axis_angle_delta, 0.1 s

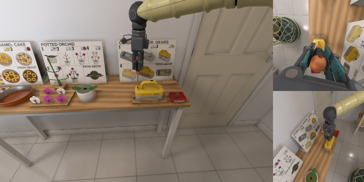R 716 96 239, 0 1 -100, 100 -5 -1, 31. Camera 135 13 515, 78 12 -61, 16 -99 0

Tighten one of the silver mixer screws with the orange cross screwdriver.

position: 0.1 0.3 -0.4; rotation: 0.00 0.01 -1.00 28.4; gripper: 2.1
